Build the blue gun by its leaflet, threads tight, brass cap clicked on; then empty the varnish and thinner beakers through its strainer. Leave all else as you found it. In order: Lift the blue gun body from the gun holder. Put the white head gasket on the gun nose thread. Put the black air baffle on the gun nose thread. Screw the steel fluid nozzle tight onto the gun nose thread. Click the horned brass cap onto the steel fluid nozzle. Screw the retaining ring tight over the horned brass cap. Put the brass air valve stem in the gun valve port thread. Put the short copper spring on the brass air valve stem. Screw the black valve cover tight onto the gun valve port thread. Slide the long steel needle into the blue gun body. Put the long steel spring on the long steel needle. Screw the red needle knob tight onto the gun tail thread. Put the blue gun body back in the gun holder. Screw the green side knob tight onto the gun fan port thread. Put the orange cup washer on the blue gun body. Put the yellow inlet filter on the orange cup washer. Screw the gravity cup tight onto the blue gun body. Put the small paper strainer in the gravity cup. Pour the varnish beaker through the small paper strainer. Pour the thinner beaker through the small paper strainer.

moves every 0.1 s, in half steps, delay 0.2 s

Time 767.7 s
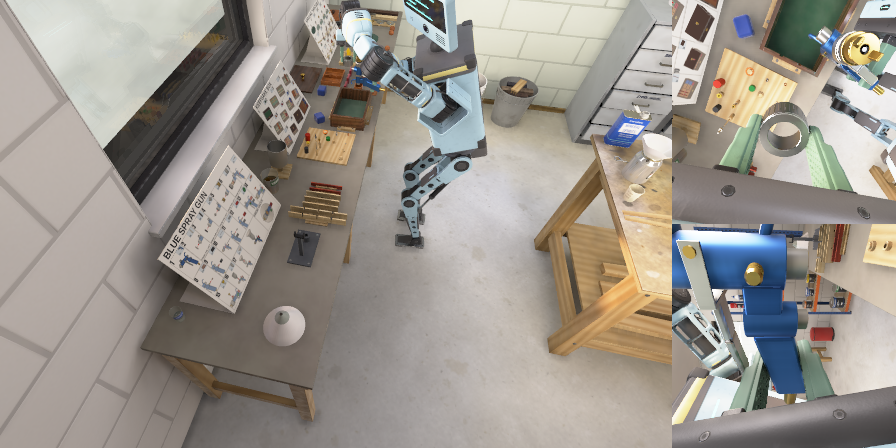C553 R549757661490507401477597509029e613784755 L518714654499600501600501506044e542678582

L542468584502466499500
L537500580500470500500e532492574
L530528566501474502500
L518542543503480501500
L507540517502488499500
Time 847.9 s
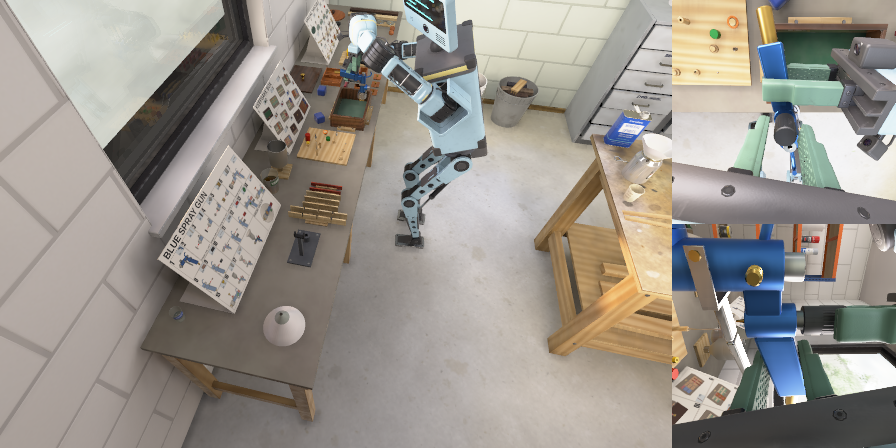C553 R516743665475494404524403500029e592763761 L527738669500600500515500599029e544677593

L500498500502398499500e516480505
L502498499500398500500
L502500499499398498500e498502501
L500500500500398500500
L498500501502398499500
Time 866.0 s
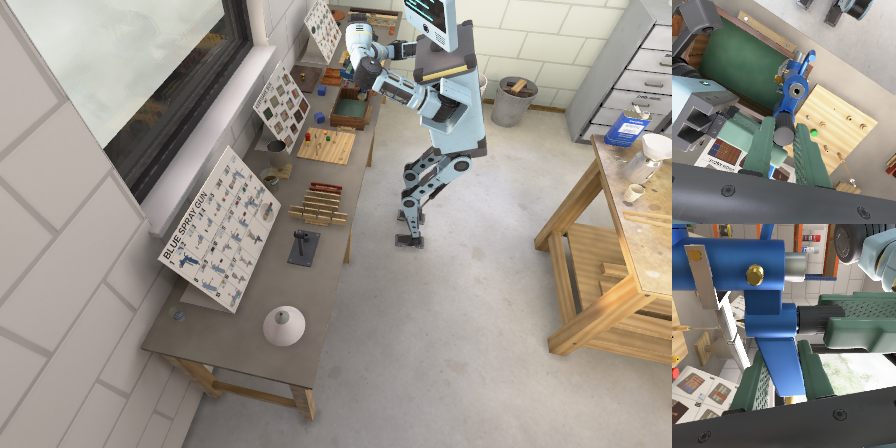C553 R515743665474494404524403500029e592763762 L528739669502600500487500401020e533699594

hold
hold
L499500498500538500500
L499500498500576500500e498506501
L499500498500590500500
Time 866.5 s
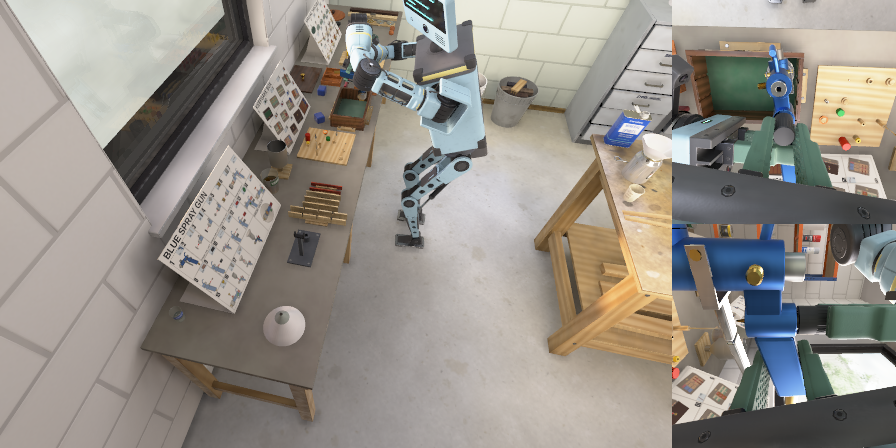C553 R515743665474494404524403499029e592762762 L528738669501600500449501414020e533701594

L500500500500586500500
L500500500500556500500
hold
hold
hold
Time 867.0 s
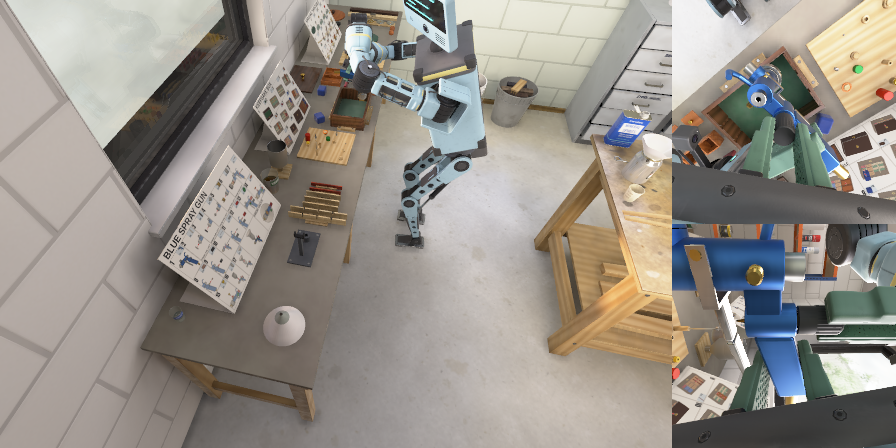C553 R515743665474494404524403500029e592762762 L527738669501600500410501456020e532703595

L500500500500516500500
L500500500500532500500e500500500
L500500500500524500500
hold
hold
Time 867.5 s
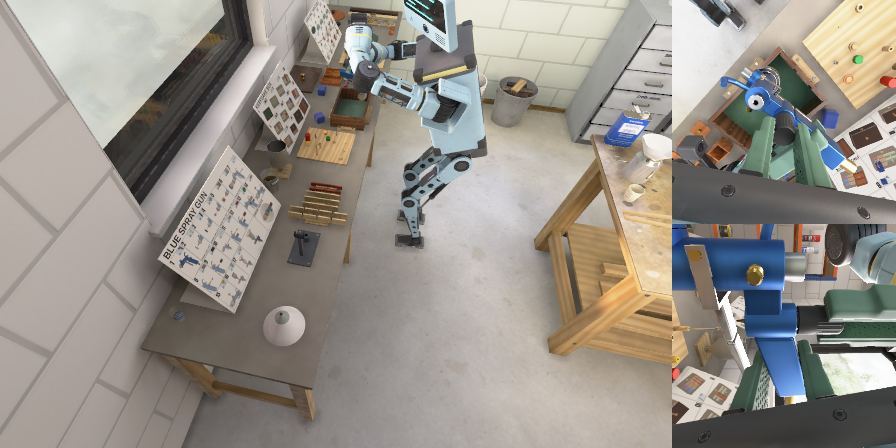C553 R515743665474494404524403500029e592763762 L527739669500600500404500471020e532703595

hold
L500500500500498500510
hold
L502500499
hold
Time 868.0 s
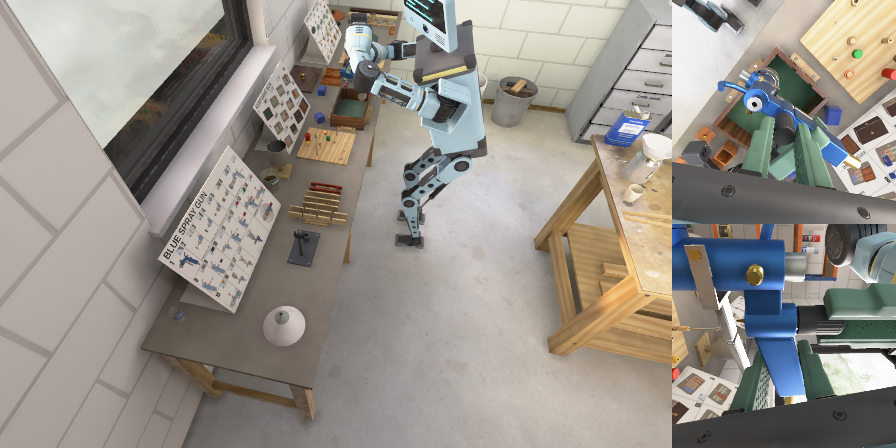C553 R516743665475494404524403500029e592763762 L527738669500600500404500471030e532703595

L500500500500494500500
L500500500500458500500
L501500502500420500500e503490496
L503498501500404500500
L502498499500400500500e503484494
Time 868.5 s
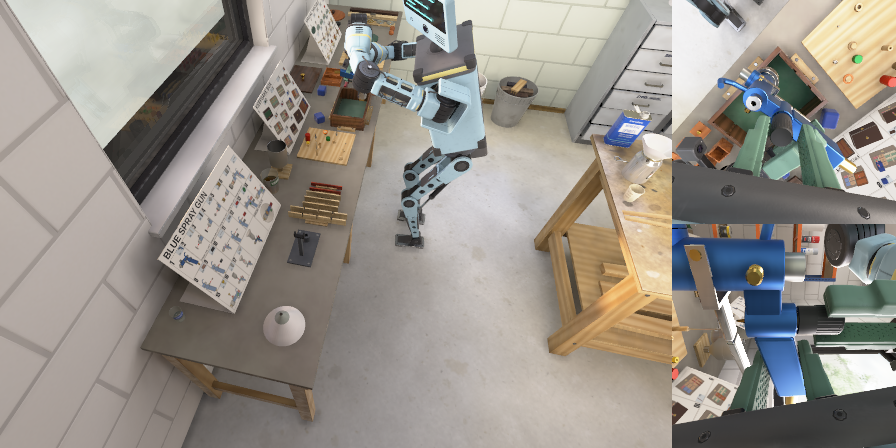C553 R516743665475494404524403500029e592763761 L527739669501600500418500443030e533702594

L500500500500400500500
L500500500500400500500
L500500500500398500500e505486493
L500500500500400500500
L500498500500400500500e506480499
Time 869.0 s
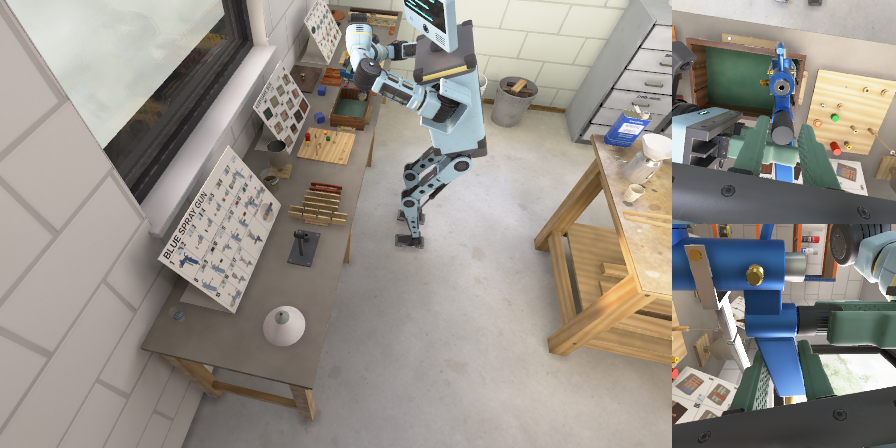C553 R516743665475494404524403500029e592763761 L527739669501600500498500400030e533698593

L500500500500398500500
L500498500500398500500
L500500500500400500500e507482496
L500500500500402500500
L500498500500400500500
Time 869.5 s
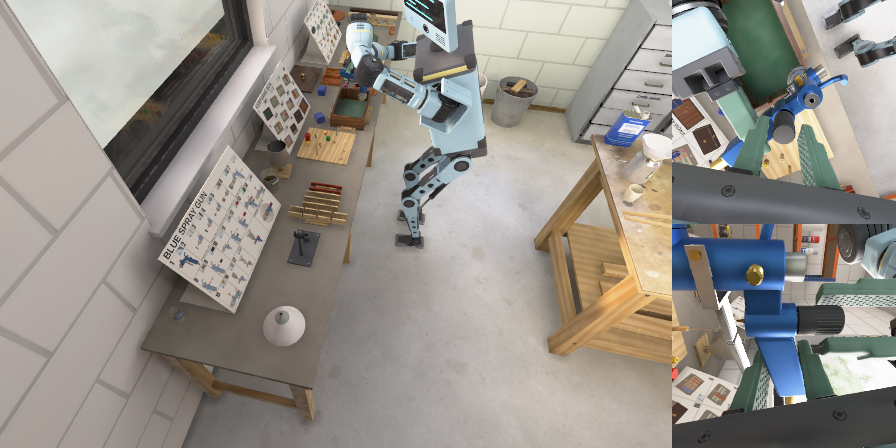C553 R516743665475494404524403500029e592763761 L527738669500600501574500433030e535694592

L500498500500400500500e509478500
L500500500500400500500
L502500499502400499500
L500502500502400499500e511478499
L500498500500400500500
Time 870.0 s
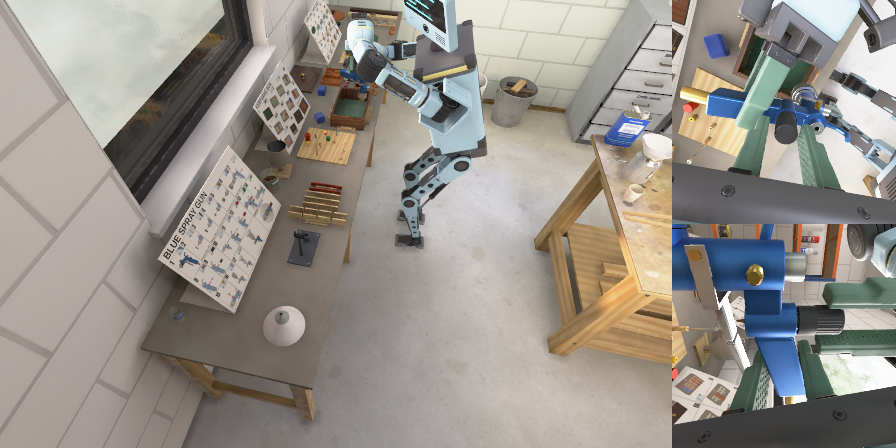C553 R516743665474494404524403500029e592763761 L527739669500600500598500520030e537689592

L500498500499400498500
L500498500500400500500e513478502
L500498500500400500500
L503498501500400500500e515476503
L500500500500406500500
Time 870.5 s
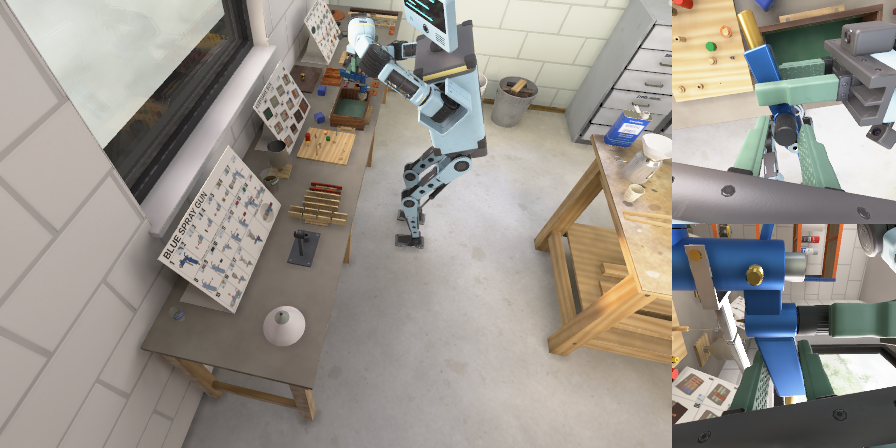C553 R516743665474494404524403500029e592763761 L527738669500600500541500591030e541683593

L500500500500442500500
L502500499502480499500
hold
L500500500
L500500500500502500470
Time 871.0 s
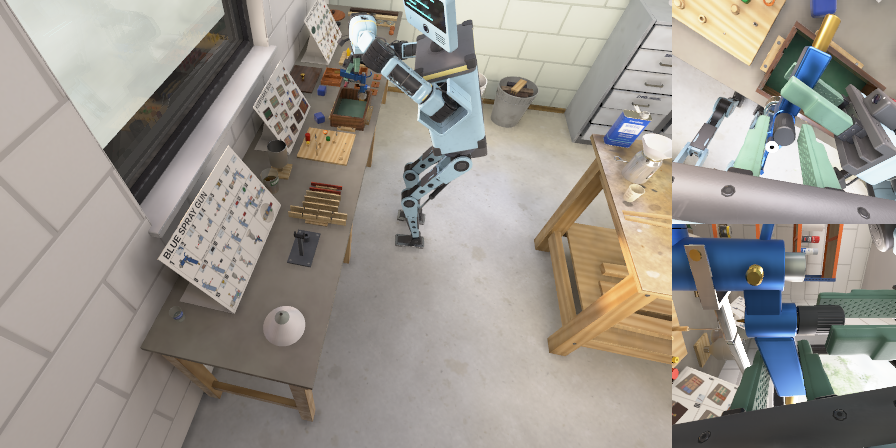C553 R516743665475494404524403500029e592763761 L527738669500600500487500599030e542680593

hold
hold
hold
L500500500500506500500
L500500500498544501500e497506499
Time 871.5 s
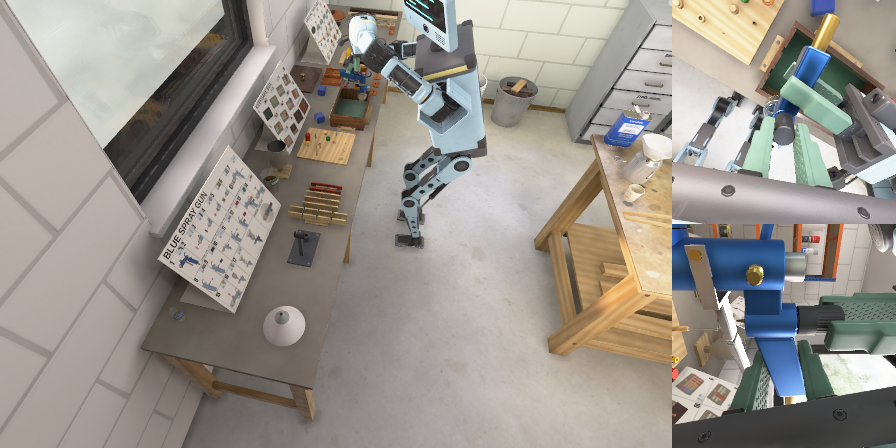C553 R516743665474494404524403500029e592763761 L527738669500600500488500599020e542680593

L500500500498584501500
L502500499500602500500e487522496
L501500497500606500500
L501500497500608500500e487522496
L499500498500608500500
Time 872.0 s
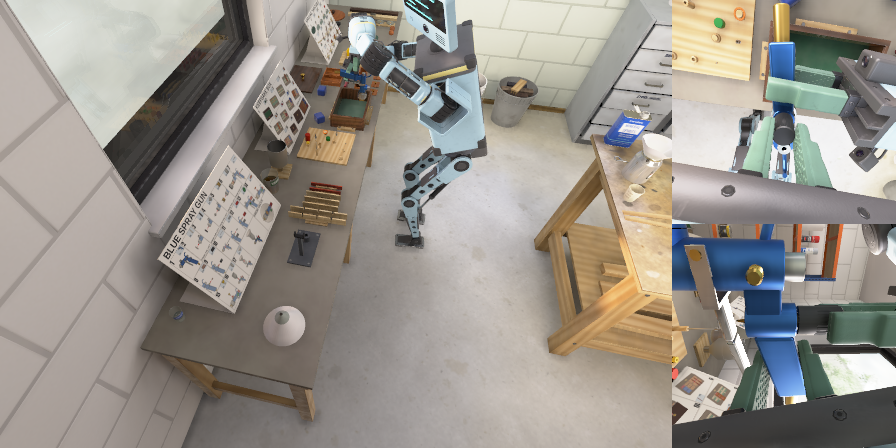C553 R516743665474494404524403500029e592763762 L527738669500600501548499588020e539685592

L499500498498606501500
L499502498498606501500e490522498
L499502498500606500500
L501500497500608500500e493516499
L499500498500608500500
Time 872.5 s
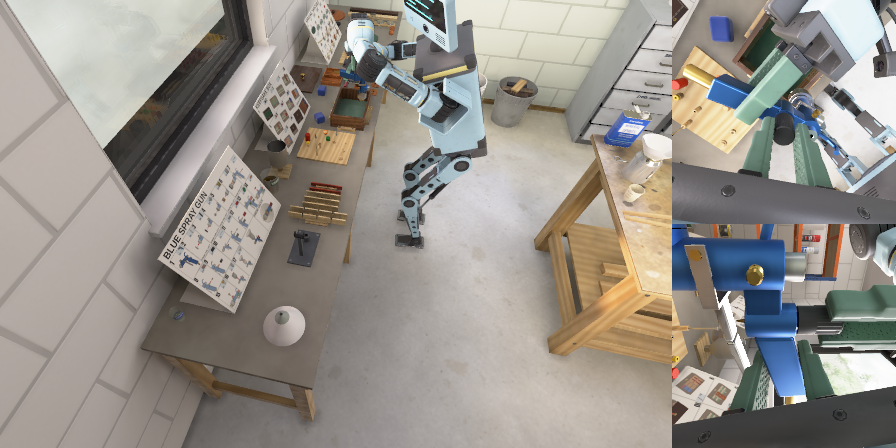C553 R515743665474494404524403500029e592763761 L528738669500600501600499506020e536691592

L499500498500606500500
L499502498500606500500e493518504
L499502498501608502500
L502500499500608500500
L502500499500600500500e496514505
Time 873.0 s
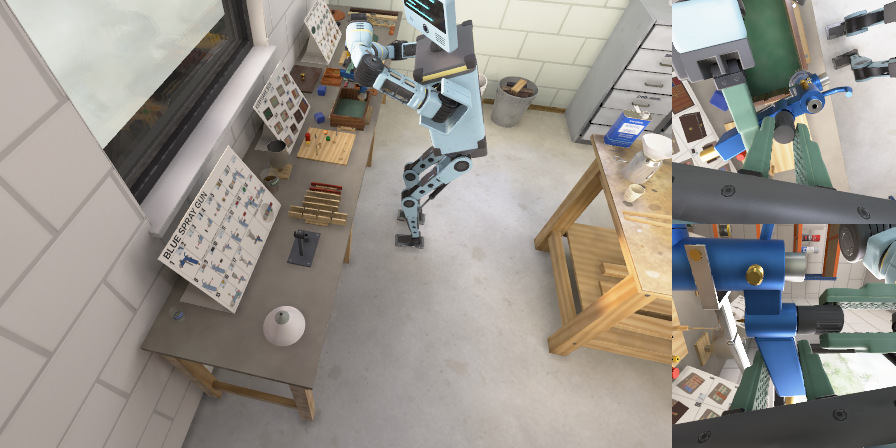C553 R515743665474494404524403500029e592763762 L527738669501600501558500419020e534696593

L503502501500564500500
hold
hold
L500500500500502500500
hold
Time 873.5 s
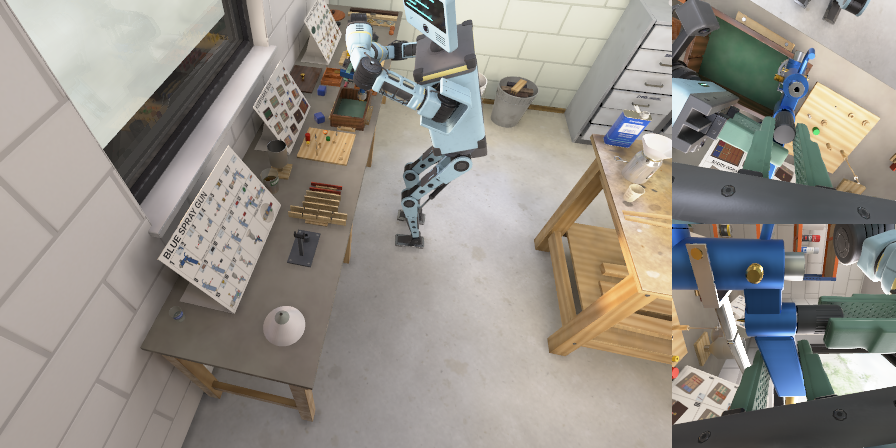C553 R516743665474494404524403500029e592763761 L527738669501600500504500400019e534698593

hold
L502500499500518500500
L502500499500534500500
L500502500500526500500
hold
hold
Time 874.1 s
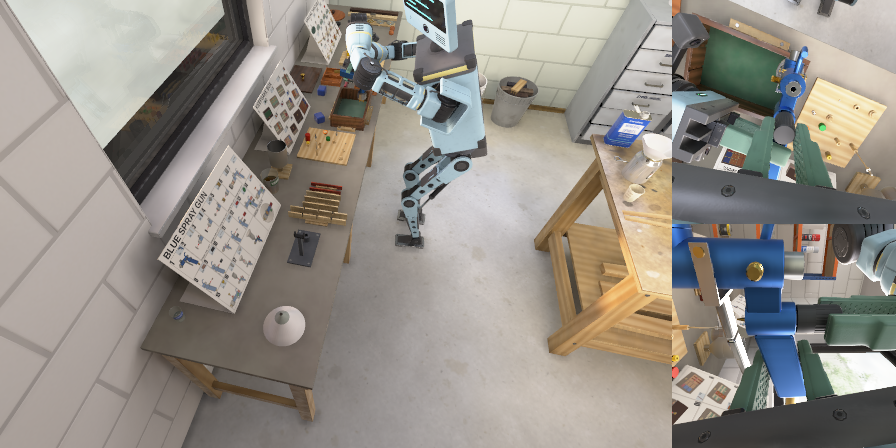C553 R515743665474494404524403500029e592763762 L527738669501600500489500401020e533699594

hold
L500500500500502500510
L500500500500502500509
hold
hold
L502486499500498500500
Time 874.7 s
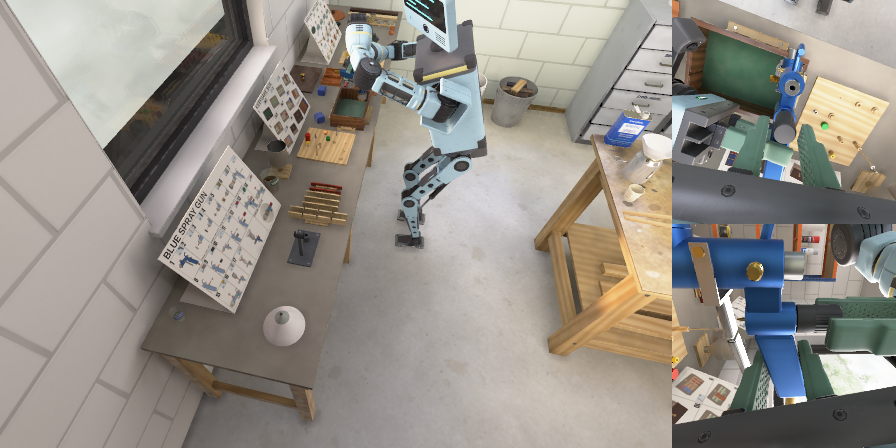C553 R516743665475494403524403500028e592763761 L527738669501600500488500401029e533699594

L501462497500494500500
L490448485501488502500e512460489
L474450464501478502500e514448466
L458466441502470499500e505464448
L447488424502466499500
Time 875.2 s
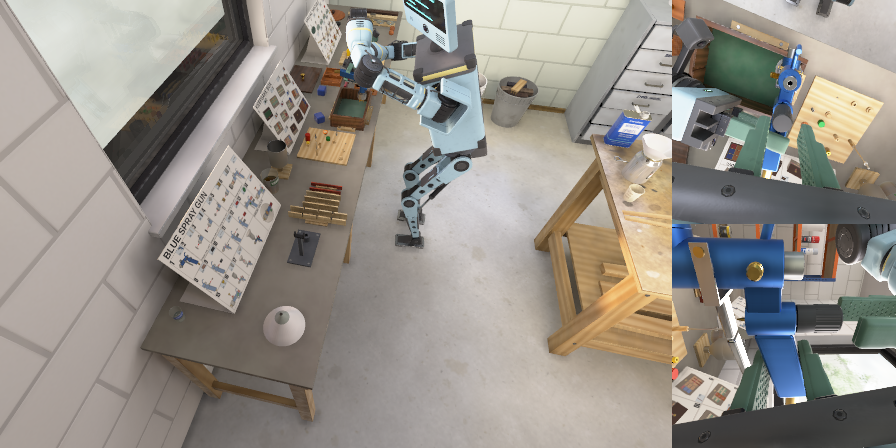C553 R516743665475494403524403500028e592763762 L525729665500600500498500400029e535692591

L441514418500462500500
L441532418498462501500
L443542421499462498500
L444550423499462498500e493524438
L445554425500462500500
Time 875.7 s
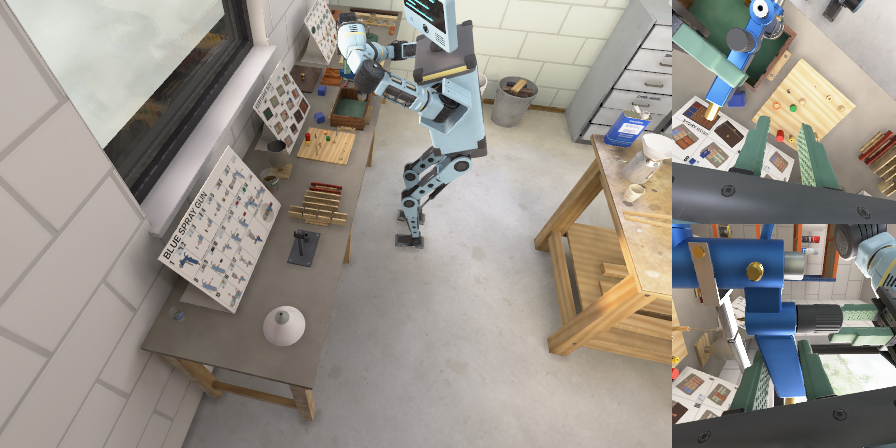C553 R516743665475494404524403500028e592763761 L509734644501600501532500405029e533695572

L449556427499464503500
L450560429498464501500
L448560430500462500500
L448562430500462500500e502530456
L451564431500462500500e504528460
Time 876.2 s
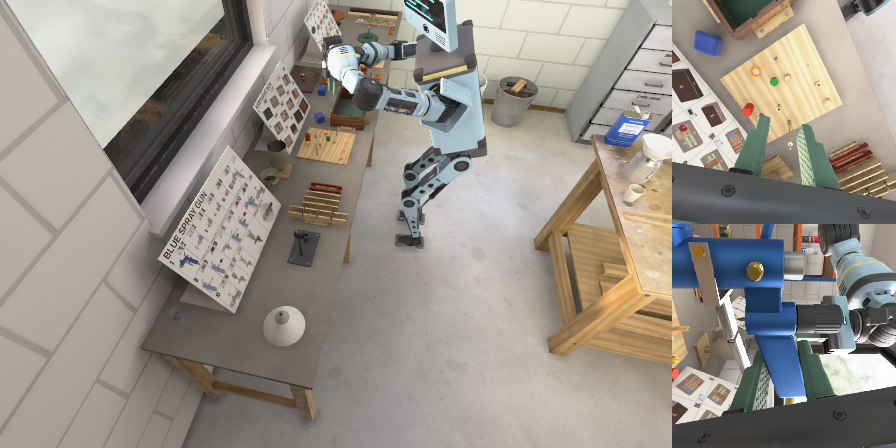C553 R516743665474494404524403500028e592763761 L497748626501600500560500420029e532704557

L452566435500462500500e502538465
L455570435500462500500
L460572444498466501500
L469572458498470501500
L481558476501478502500
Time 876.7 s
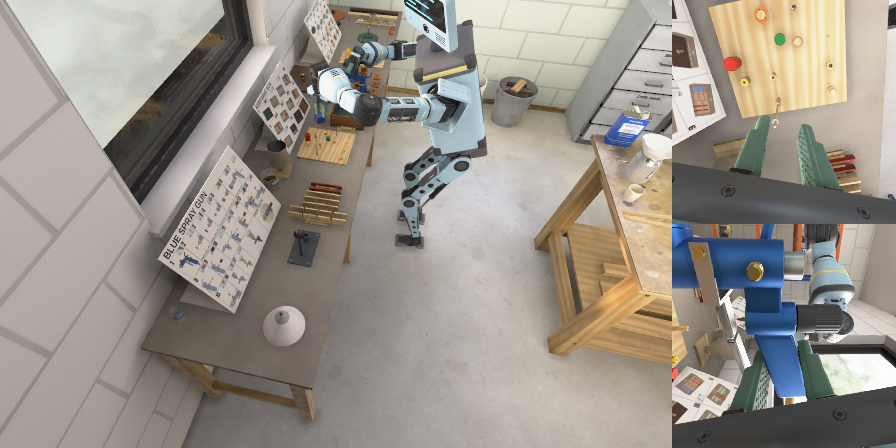C553 R516743665474494404524403500028e592763761 L483768607501600500586499449029e533713548

L492542489
L498524496
L502510499498500501500
hold
L501498502500500500500
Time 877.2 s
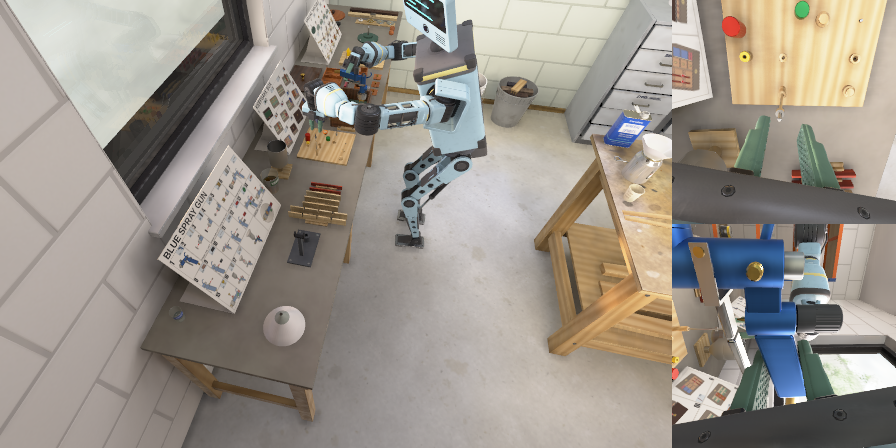C553 R516743665475494404524403500028e592763761 L480778603500600500591500458029e533719546

hold
L498506501500500500493
L492520502
L492530502
L494532501
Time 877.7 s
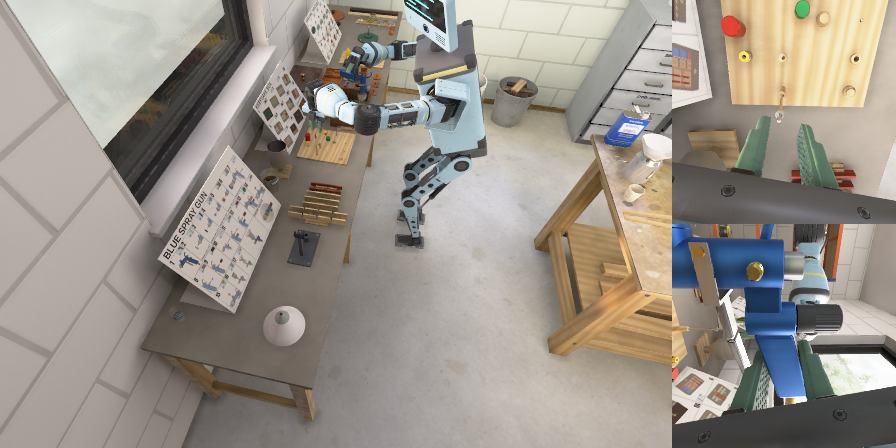C553 R516743665475494404524403500028e592763761 L479780604500600500591500458022e532720547

L497532499
L500530500e500508500
L502522499e500504500
L500508500e500502500
hold
